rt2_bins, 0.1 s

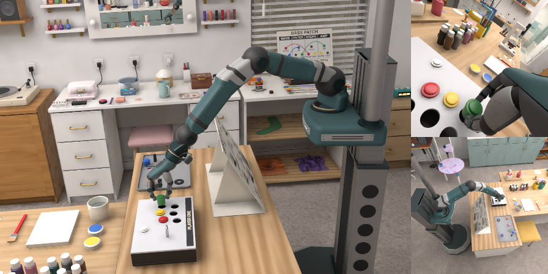R 683 341 98, -4 16 -99, 97 24 0, 17, tips 15 24 124, 15 69 125, 7 45 63. Base. Camera 365 1611 899, 11 -91 -41, -99 -9 -5

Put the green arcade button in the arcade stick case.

0 128 128 127 128 128 128 250 128 128 128 128 128 128 128 128 128 128 128 128
